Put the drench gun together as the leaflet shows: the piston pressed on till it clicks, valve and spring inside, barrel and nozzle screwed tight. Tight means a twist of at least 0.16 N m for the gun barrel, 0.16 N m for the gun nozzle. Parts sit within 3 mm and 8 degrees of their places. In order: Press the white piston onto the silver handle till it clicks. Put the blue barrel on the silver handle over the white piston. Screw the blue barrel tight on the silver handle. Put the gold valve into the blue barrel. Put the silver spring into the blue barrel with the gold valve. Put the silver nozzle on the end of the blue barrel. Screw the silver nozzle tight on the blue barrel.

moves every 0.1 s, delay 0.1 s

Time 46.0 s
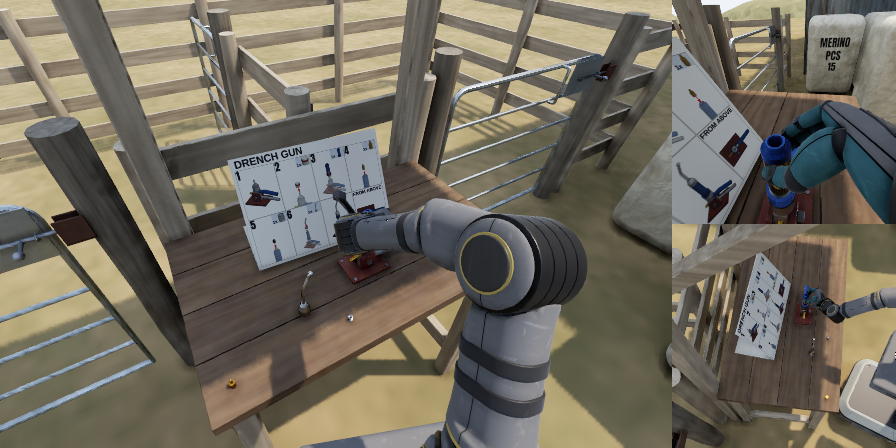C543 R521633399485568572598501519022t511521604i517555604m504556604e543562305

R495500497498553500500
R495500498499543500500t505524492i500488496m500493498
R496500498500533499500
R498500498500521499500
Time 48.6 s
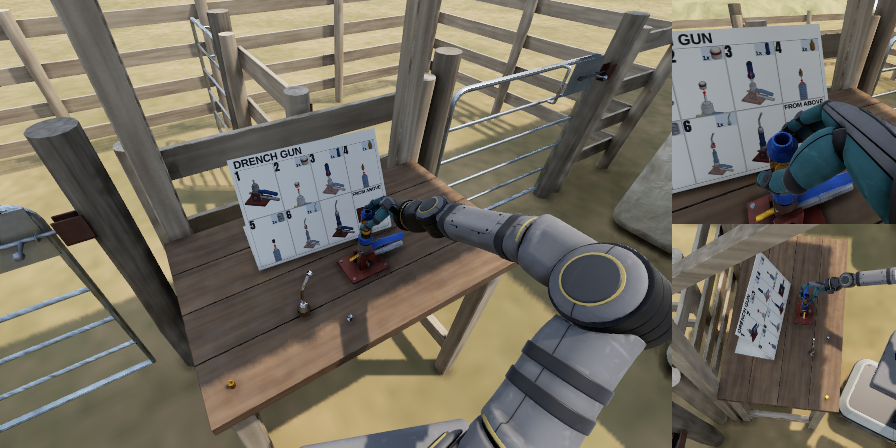C543 R520633399428570500501501600038t512514605i518564605m503565605e576578304

R502501505501457501500
R501502503500467501500
R500501501500479500500
hold
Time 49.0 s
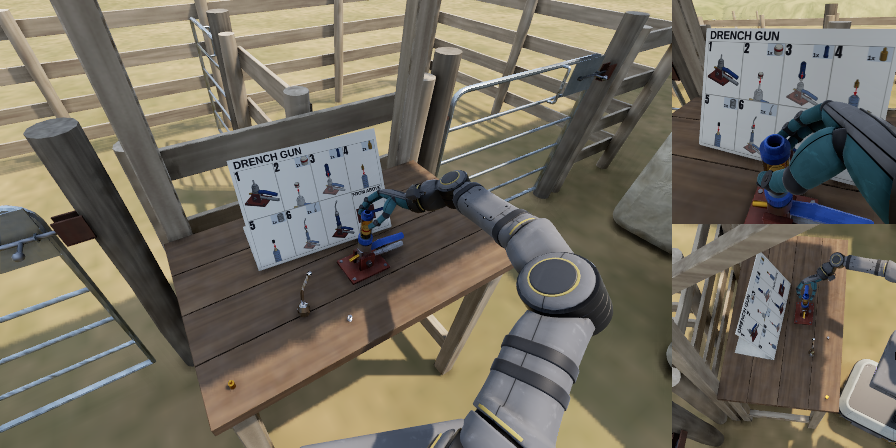C543 R521634399436570468455500589038t512514605i518564605m503565605e573592316

hold
hold
hold
R500500500500501500500t500503500i500498501m500498501
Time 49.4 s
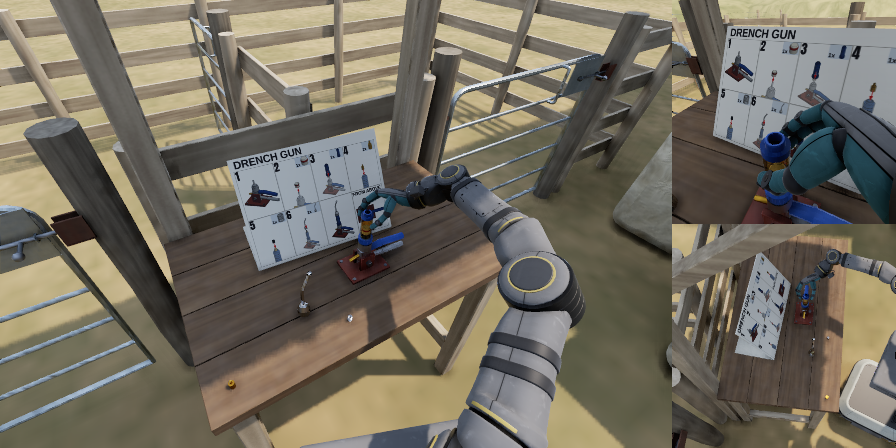C543 R521634399438570464450500586038t512514605i518564605m503565605e572593317

Rt500506500i500496501m500496501
R501499500500502500500i500495500m500496500
Rt500505500i500493500m500494500
R500499500500502500500t500505500i500493500m500494500
R500500500t500505500m500495500
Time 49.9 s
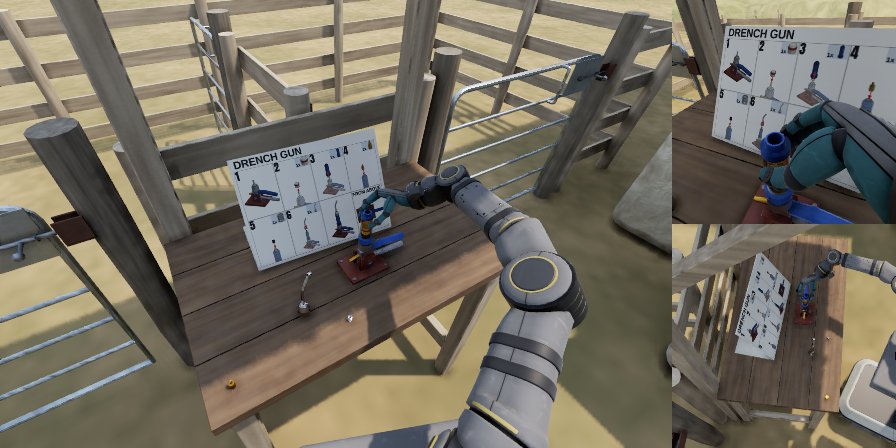C543 R521634399437570465451500587026t513520605i518559606m503559605e572592317

R500500500500502500500t500501499i500498499m500499499
R500500499500502500500t501510497i499493497m500497498
R501500499500507500500t502519494i499487496m500494498
R501499499500513500500t503525491i499483494m500492497
